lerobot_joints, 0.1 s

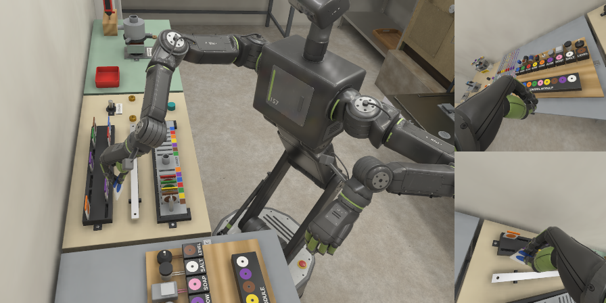R joints 104 13 -119 69 -104 84 -68, 620 -151 144, 1 -1 -100, 58 -81 1, 0, tips 15 39 124, 24 52 126, 6 54 125, -9 40 60, -21 39 54. L joints 72 96 -62 132 -106 66 -139, 382 364 206, 1 0 -100, -100 0 -1, 0, tips 15 -42 124, 24 -50 125, 6 -50 125, -10 -42 60, -22 -40 55. Torso joints 446. Base. Camera 920 558 947, -53 -51 -67, -75 66 9
{"right_j1.pos": 104.3, "right_j2.pos": 13.2, "right_j3.pos": -119.1, "right_j4.pos": 69.4, "right_j5.pos": -103.5, "right_j6.pos": 83.5, "right_j7.pos": -68.5, "right_grip.pos": 0, "right_thumb_x.pos": 14.5, "right_thumb_y.pos": 38.8, "right_thumb_z.pos": 124.3, "right_index_x.pos": 23.7, "right_index_y.pos": 52.5, "right_index_z.pos": 125.7, "right_middle_x.pos": 6.4, "right_middle_y.pos": 54.0, "right_middle_z.pos": 125.3, "right_ring_x.pos": -9.4, "right_ring_y.pos": 39.6, "right_ring_z.pos": 59.8, "right_little_x.pos": -21.1, "right_little_y.pos": 39.4, "right_little_z.pos": 54.4, "left_j1.pos": 72.2, "left_j2.pos": 95.8, "left_j3.pos": -62.5, "left_j4.pos": 131.8, "left_j5.pos": -105.5, "left_j6.pos": 66.4, "left_j7.pos": -139.4, "left_grip.pos": 0, "left_thumb_x.pos": 14.9, "left_thumb_y.pos": -41.9, "left_thumb_z.pos": 124.1, "left_index_x.pos": 24.2, "left_index_y.pos": -50.0, "left_index_z.pos": 125.3, "left_middle_x.pos": 5.8, "left_middle_y.pos": -49.9, "left_middle_z.pos": 125.0, "left_ring_x.pos": -9.8, "left_ring_y.pos": -41.5, "left_ring_z.pos": 60.4, "left_little_x.pos": -21.6, "left_little_y.pos": -40.3, "left_little_z.pos": 54.7, "t1.pos": 446.0, "forward.pos": 0.0, "left.pos": 0.0, "turn_left.pos": 0.0}

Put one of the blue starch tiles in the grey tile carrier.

{"right_j1.pos": 104.6, "right_j2.pos": 12.5, "right_j3.pos": -117.4, "right_j4.pos": 72.2, "right_j5.pos": -98.7, "right_j6.pos": 95.2, "right_j7.pos": -52.9, "right_grip.pos": 0, "right_thumb_x.pos": 15.9, "right_thumb_y.pos": 50.5, "right_thumb_z.pos": 120.0, "right_index_x.pos": 21.9, "right_index_y.pos": 45.2, "right_index_z.pos": 123.0, "right_middle_x.pos": 5.5, "right_middle_y.pos": 48.0, "right_middle_z.pos": 122.9, "right_ring_x.pos": -9.5, "right_ring_y.pos": 39.7, "right_ring_z.pos": 57.5, "right_little_x.pos": -21.0, "right_little_y.pos": 40.4, "right_little_z.pos": 53.0, "left_j1.pos": 72.2, "left_j2.pos": 95.7, "left_j3.pos": -62.5, "left_j4.pos": 131.9, "left_j5.pos": -105.7, "left_j6.pos": 66.4, "left_j7.pos": -139.2, "left_grip.pos": 0, "left_thumb_x.pos": 14.9, "left_thumb_y.pos": -43.7, "left_thumb_z.pos": 122.8, "left_index_x.pos": 23.2, "left_index_y.pos": -49.0, "left_index_z.pos": 125.2, "left_middle_x.pos": 5.6, "left_middle_y.pos": -48.8, "left_middle_z.pos": 124.5, "left_ring_x.pos": -9.8, "left_ring_y.pos": -41.6, "left_ring_z.pos": 60.4, "left_little_x.pos": -21.3, "left_little_y.pos": -40.3, "left_little_z.pos": 54.8, "t1.pos": 446.4, "forward.pos": -0.1, "left.pos": 0.1, "turn_left.pos": 0.0}
